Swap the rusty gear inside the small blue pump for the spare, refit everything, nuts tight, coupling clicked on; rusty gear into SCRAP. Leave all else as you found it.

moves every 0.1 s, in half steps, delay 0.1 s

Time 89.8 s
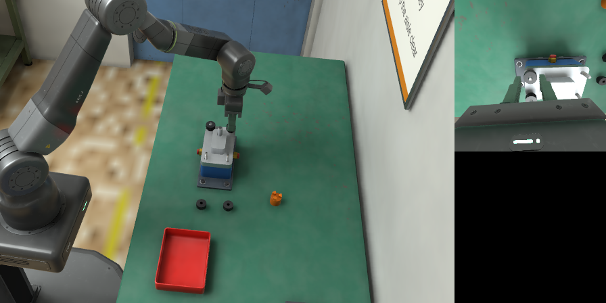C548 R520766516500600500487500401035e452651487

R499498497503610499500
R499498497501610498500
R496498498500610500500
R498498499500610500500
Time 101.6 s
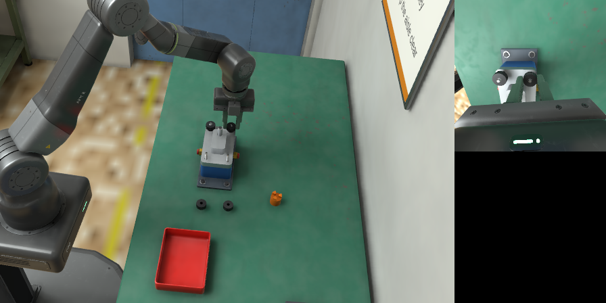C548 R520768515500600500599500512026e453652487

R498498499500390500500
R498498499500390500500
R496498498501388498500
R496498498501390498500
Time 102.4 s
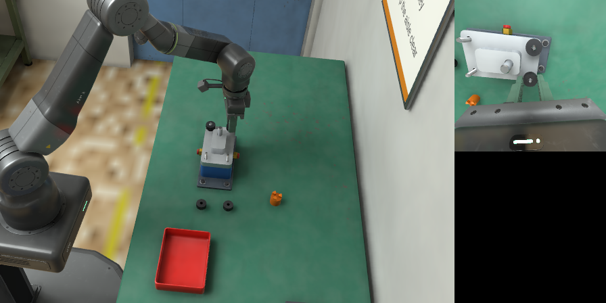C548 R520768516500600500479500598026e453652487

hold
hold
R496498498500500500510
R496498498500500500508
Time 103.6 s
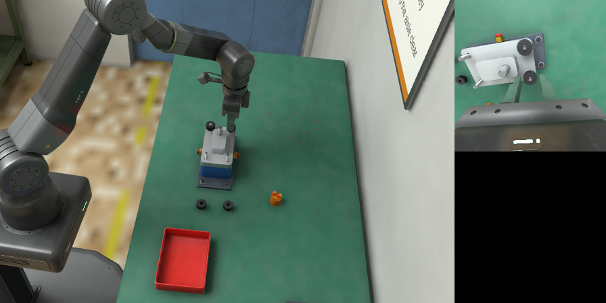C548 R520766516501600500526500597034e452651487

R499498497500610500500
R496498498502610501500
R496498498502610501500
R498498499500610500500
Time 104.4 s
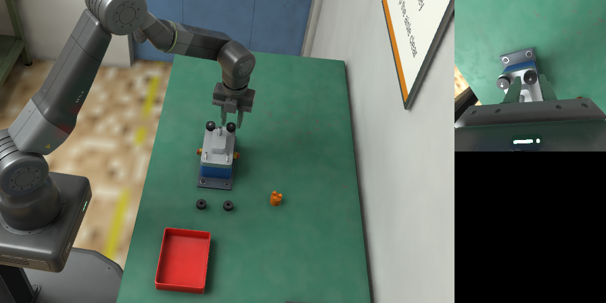C548 R520766516500600500594500466034e452651487

R496498498501612498500
R496498498501610498500
R499498497500610500500
R499498497502610501500
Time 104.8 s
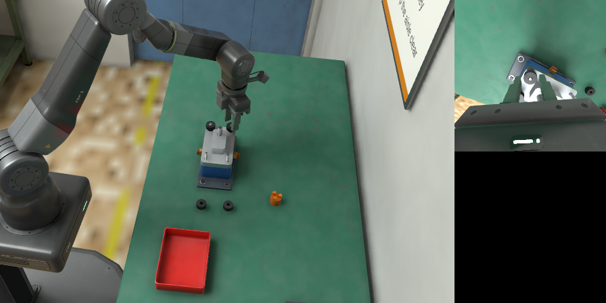C548 R520766516501600500538500407034e452651487

R498498499502610501500
R496498498500610500500
R496498498500610500500
R498498499501610498500
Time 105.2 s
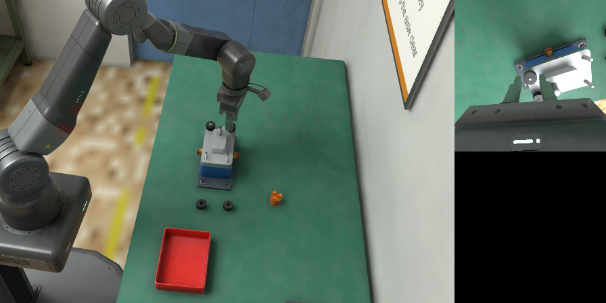C548 R520766516500600500457500410034e452651487

R498498499501610498500
R498498499502610501500
R499498497502612501500
R499502497500612500500
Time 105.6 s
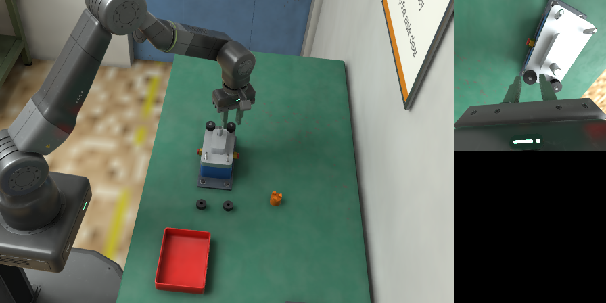C548 R520766516500600500404500471034e452651487

R496506498500610500500
R496508498501610498500
R498508499501602498500
R498504499500564500500
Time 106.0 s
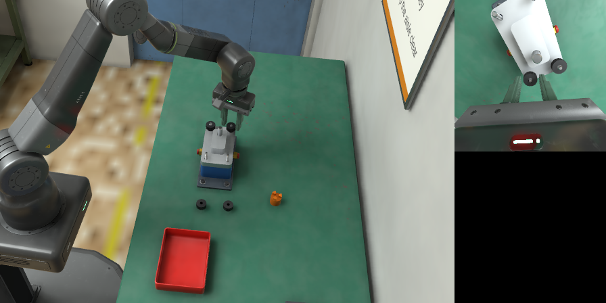C548 R520767515500600500414500551034e452651487

hold
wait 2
R496498498500500500466
hold
hold
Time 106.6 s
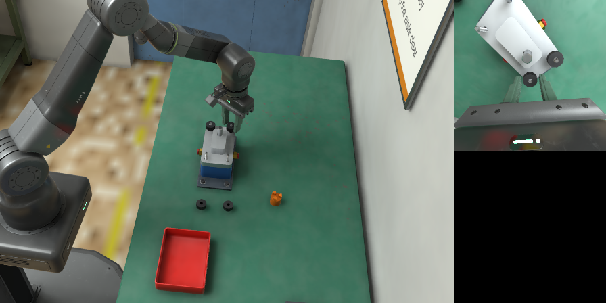C548 R520768516500600500425500566034e453652487

hold
hold
hold
R498498499500474500500
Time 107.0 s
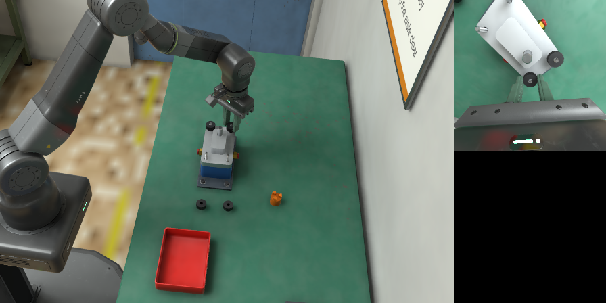C548 R520768515500600500425500566027e453652487

R498500499500428500500
R498500499500398500500
R498500499500388500500
R498500499500386500500
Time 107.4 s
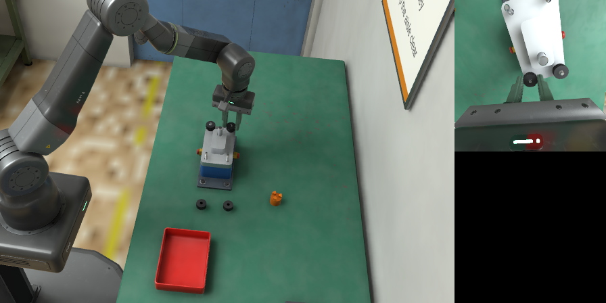C548 R520768515500600500401500516027e453652487

R498500499500386500500
R496500498500386500500
R496500498500386500500
R496500498500386500500
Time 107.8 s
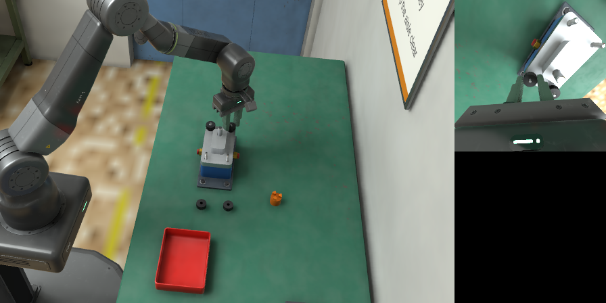C548 R520768516500600500423500436027e453652487

R497500496500386500500
R499500497500386500500
R498500499500386500500
R498500499500384500500
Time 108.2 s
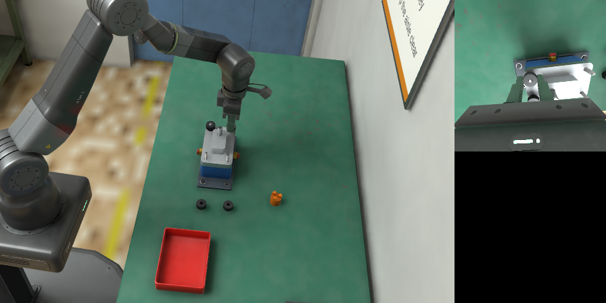C548 R520768516500600501498501400026e453652487

R498500499498386499500
R498500499498386499500
R498500499498386499500
R498500499498386499500
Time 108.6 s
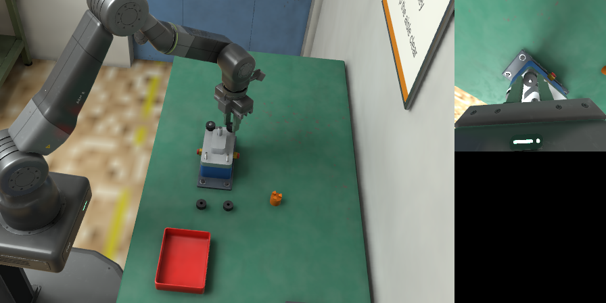C548 R520768516500600500575500434026e453652487

R498500499501386498500
R498500499501386498500
R498500499498386499500
R498498499498386499500
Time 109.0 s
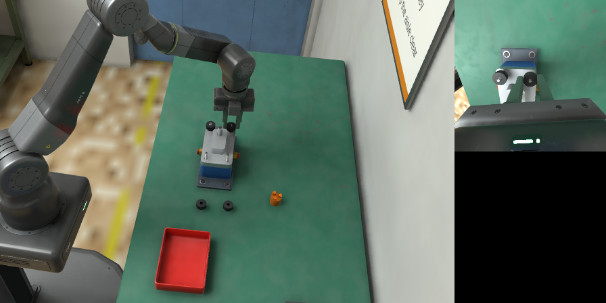C548 R520768515500600500599500513026e453652487

R496498498501386498500
R496496498501386498500
R496494498500384500500
R497494496500412500500
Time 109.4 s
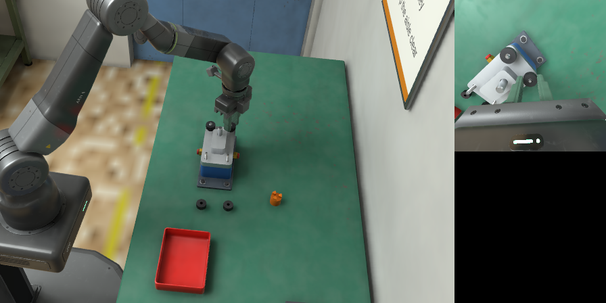C548 R520768516500600500555500584026e452651487

R499496497500458500500
hold
hold
R497474496
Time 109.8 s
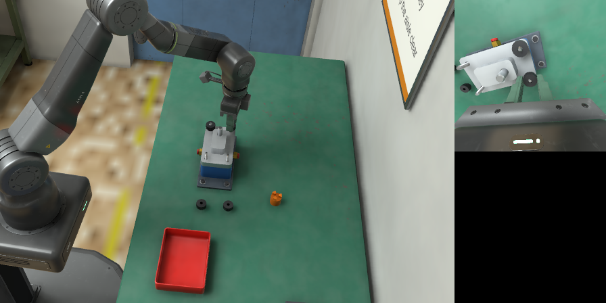C548 R520767516500600500528500596026e452651487

R496452498
R496444503500504500500
R500454509500514500500
R505476518500546500500
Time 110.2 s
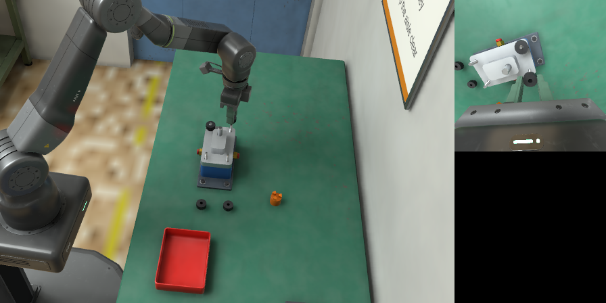C548 R520758516500600500530500595026e449648485

R506496525500580500500
R504516533500600500500
R506526538501606498500
R507534541503610499500
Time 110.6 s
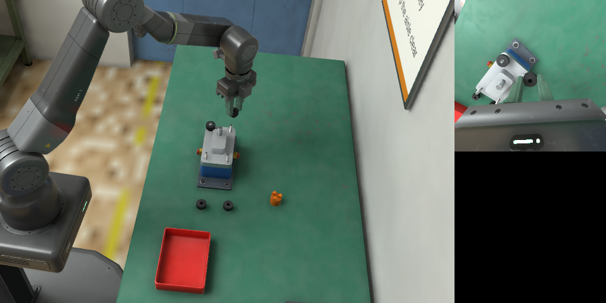C548 R522759522500600500580500560026e450650488

R508540539503610499500
R508546539500610500500
R507546541500612500500
R507546541503612499500
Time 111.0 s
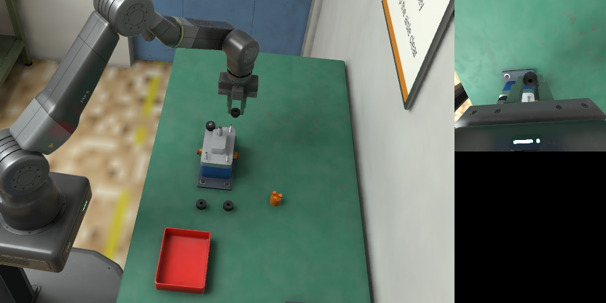C548 R524769532500600500598500482026e454658495

R506544538503610499500
R506540534502600501500
R504538529500584500500
R503540517500552500500
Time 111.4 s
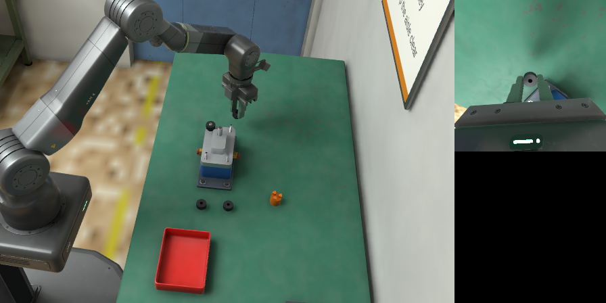C548 R526779540500600500557500418026e458666502

R501542507501522498500
R499534502501508498500
R497522501
R496510498
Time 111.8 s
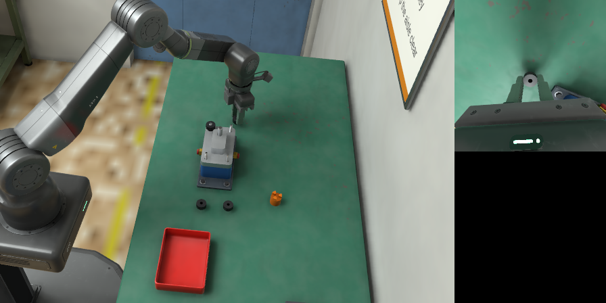C548 R526787542500600500542500409026e461672505

hold
hold
R499498497500500500510
hold
R498498499
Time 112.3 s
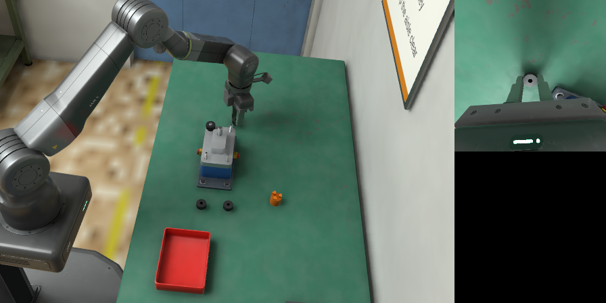C548 R526788542500600500542500409026e461673505

hold
R498486499
R498466499
R493448492500514500500
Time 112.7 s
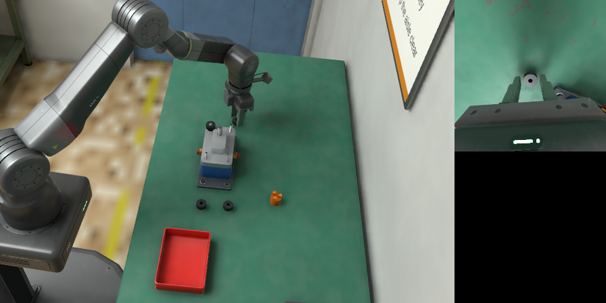C548 R526787542500600500542500409036e461673505

R485436481500538500500
R477434473502564501500
R470442465502588501500
R465450458500602500500
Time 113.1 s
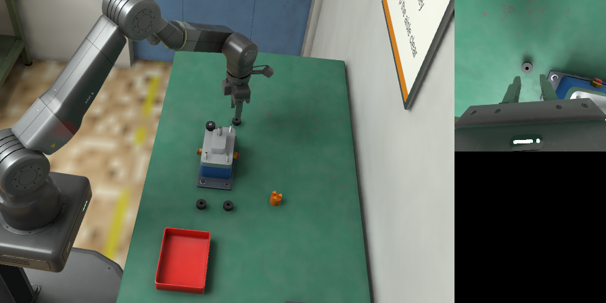C548 R524775539500600501516500401036e456664501

R464452456500604500500
R466456457500604500500
R466466459500606500500
R466474459502606501500
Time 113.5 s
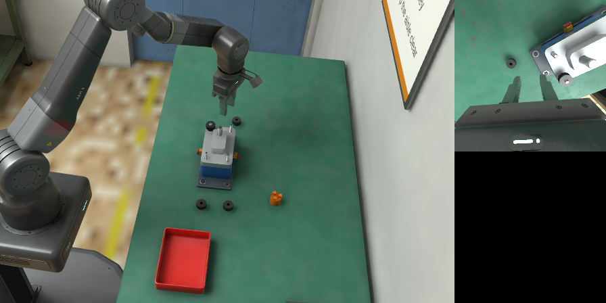C548 R516765530501600500442501418036e449652493

R465478458502606501500
R466482461499602502500
R468486465499596502500
R475494470500580500500
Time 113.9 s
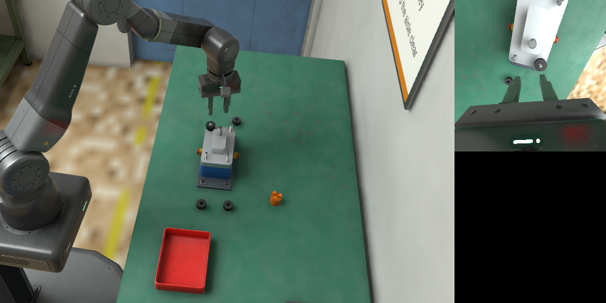C548 R509760522500600500401500484036e443645487

R482504478500554500500
R488520488500530500500
R495538493
R497542496
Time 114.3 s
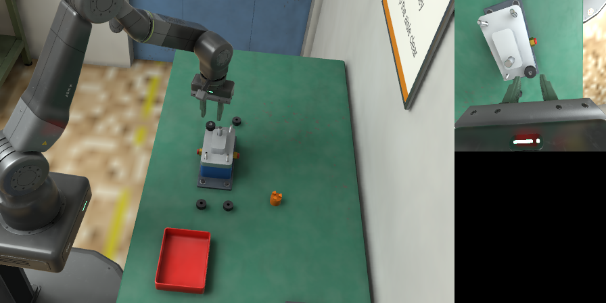C548 R505761517500600500404500527036e441643485

R499530497
R498516499
hold
hold
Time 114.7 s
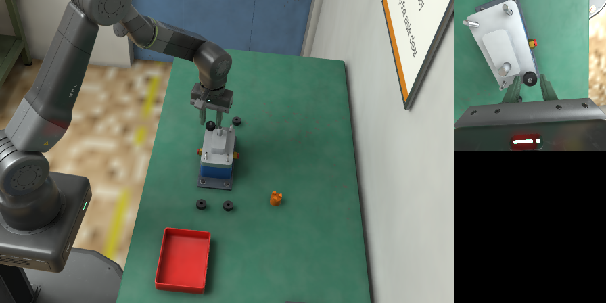C548 R505768517500600500404500528036e444646487

hold
R499498497500500500464
hold
hold
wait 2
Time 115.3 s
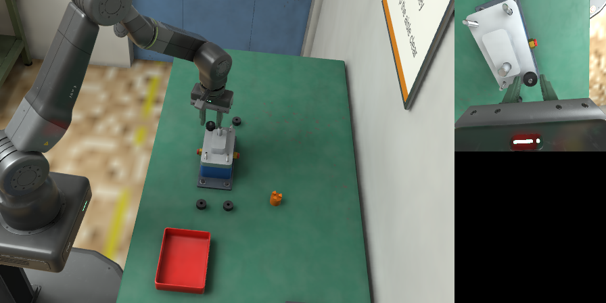C548 R505769517500600500404500528035e444646487

hold
hold
hold
R498498499500474500500
R498498499500428500500
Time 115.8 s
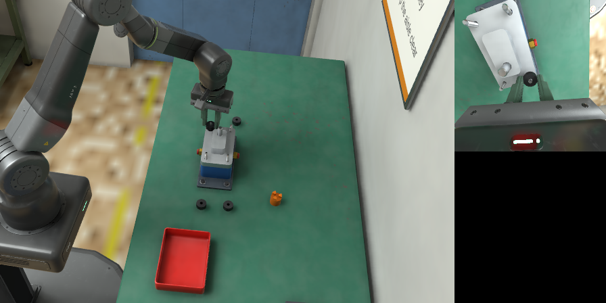C548 R505769517500600500403500526027e444646487

R498498499500396500500
R498498499500386500500
R498498499500384500500
R498498499500384500500
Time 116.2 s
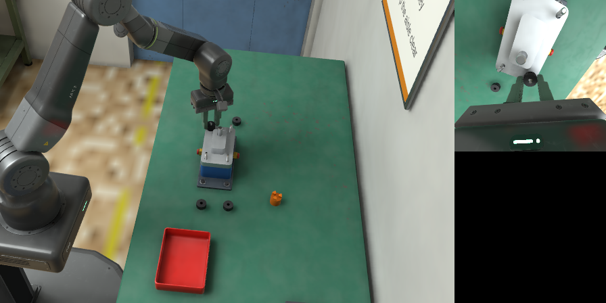C548 R505768517500600500412500452027e444646487

R498498499500384500500
R498498499500384500500
R498498499500384500500
R498498499500384500500
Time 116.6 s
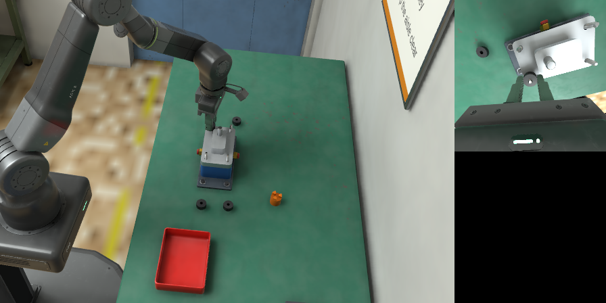C548 R505768517500600500481500402027e444646487

R496498498498384499500
R499498497498382499500
R499498497500384500500
R498498499500384500500
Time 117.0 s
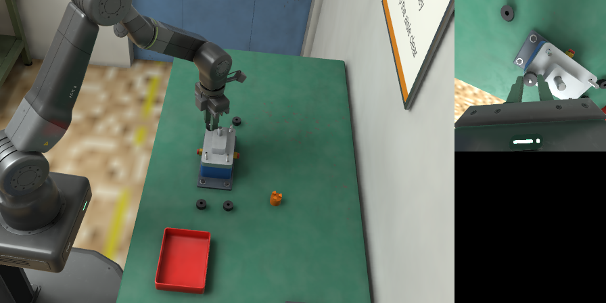C548 R505768517500600500563500422026e444646487

R498498499500384500500
R498498499501384498500
R498498499501384498500
R498498499500384500500
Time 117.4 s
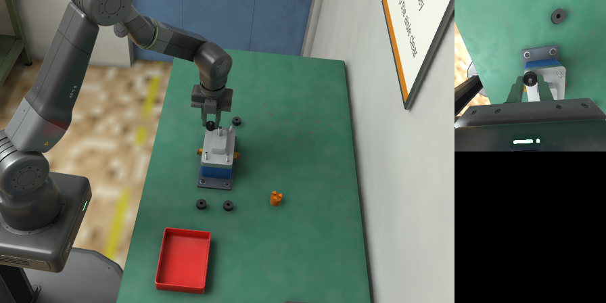C548 R505768517500600500600500499026e444646487

R498498499499384497500
R498498499501384498500
R498498499500384500500
R496498498500384500500
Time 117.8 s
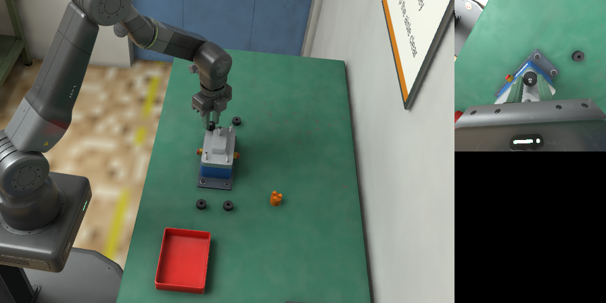C548 R505768517500600500565500576026e444646487

R496498498500410500500
R496498498500456500500
hold
hold
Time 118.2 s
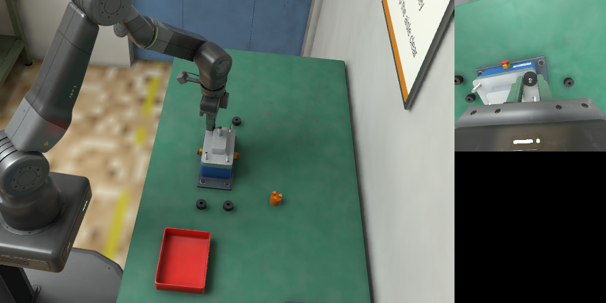C548 R505768517500600500519500598026e444646487

R496498498500500500510
R496498498500500500508
hold
hold
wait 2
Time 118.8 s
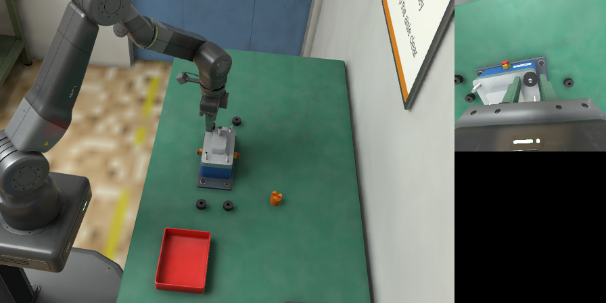C548 R505768517500600500518500598036e444646487

R499498497500508500500
R499496497500546500500
R498492499500588500500
R498490499501606498500
